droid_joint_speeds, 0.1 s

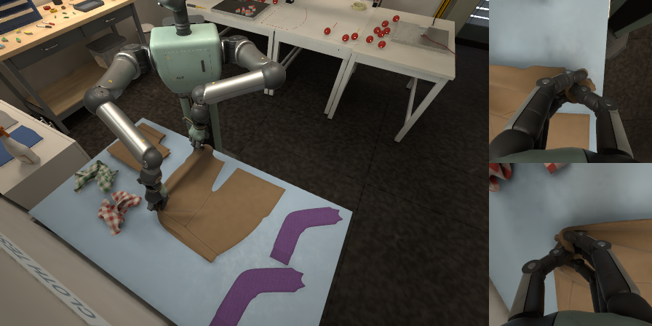R joints 99 18 -124 68 -72 13 -1, 632 -227 881, -1 -17 -99, -77 63 -10, 0, tips 0 -8 143, 23 -1 145, 0 10 149, -23 -6 141. L joints 101 18 -102 118 -66 12 143, 374 -18 961, -15 -17 -97, -68 73 -3, 0, tips 0 6 142, 23 14 139, 0 -11 149, -23 -3 147. Torso joints 746. Base. Camera 1169 60 1824, -59 11 -80, 19 98 0

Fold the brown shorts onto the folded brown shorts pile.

[0.00, -0.09, -0.02, -0.13, -0.07, 0.07, -0.03, 1.00, 0.000, 0.000, 0.000, 0.000, 0.000, 0.000, 0.000, 0.000, 0.000, 0.000, 0.000, 0.000, 0.05, 0.11, 0.03, -0.04, -0.03, 0.16, -0.11, 1.00, 0.000, 0.000, 0.000, 0.000, 0.000, 0.000, 0.000, 0.000, 0.000, 0.000, 0.000, 0.000, 0.001, 0.000, 0.000, 0.00]
